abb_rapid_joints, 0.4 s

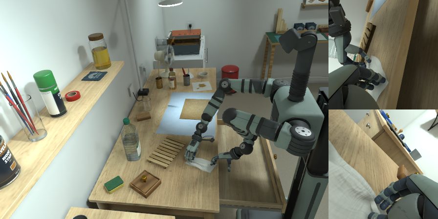R joints 93 15 35 80 -15 -3 -78, 550 7 796, 12 23 -97, 42 87 26, 15, tips 12 26 104, 18 54 105, 3 54 105, -11 54 102. L joints 97 -24 39 119 84 48 42, 378 37 787, 24 26 -94, -92 36 -14, 81, tips 13 10 103, 18 -81 106, 3 -90 105, -11 -90 103. Torso joints 727. Base. Camera 385 1050 1858, 23 -81 -54, -97 -21 -10
T_ROB_R: MoveAbsJ [93.5,15.1,35.3,79.6,-15.0,-3.5,-78.5], vmax, fine, tool0;
T_ROB_R: g_MoveTo 14.9;
T_ROB_R: Set_thumb [12.3,26.5,104.0];
T_ROB_R: Set_index [17.8,53.9,105.5];
T_ROB_R: Set_middle [3.3,54.0,105.0];
T_ROB_R: Set_ring [-10.7,54.2,102.1];
T_ROB_L: MoveAbsJ [96.7,-24.2,38.8,118.7,83.7,47.5,41.5], vmax, fine, tool0;
T_ROB_L: g_MoveTo 80.6;
T_ROB_L: Set_thumb [12.5,10.1,103.0];
T_ROB_L: Set_index [17.6,-81.3,106.0];
T_ROB_L: Set_middle [3.1,-89.9,105.4];
T_ROB_L: Set_ring [-10.8,-89.8,102.6];
Set_torso [727.3];
Set_base [0.0,0.0,0.0];

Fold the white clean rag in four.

T_ROB_R: MoveAbsJ [97.5,8.4,34.4,76.9,-3.4,-7.0,-71.6], vmax, fine, tool0;
T_ROB_R: g_MoveTo 18.5;
T_ROB_R: Set_thumb [12.6,22.3,105.1];
T_ROB_R: Set_index [17.8,53.9,105.6];
T_ROB_R: Set_middle [3.3,54.2,105.1];
T_ROB_R: Set_ring [-10.7,54.2,102.0];
T_ROB_L: MoveAbsJ [96.8,-23.9,38.9,118.6,83.1,47.4,40.6], vmax, fine, tool0;
T_ROB_L: g_MoveTo 80.1;
T_ROB_L: Set_thumb [12.5,10.2,103.0];
T_ROB_L: Set_index [18.1,-79.0,106.4];
T_ROB_L: Set_middle [3.2,-90.0,105.4];
T_ROB_L: Set_ring [-10.0,-89.1,102.6];
Set_base [-0.1,0.1,0.0];
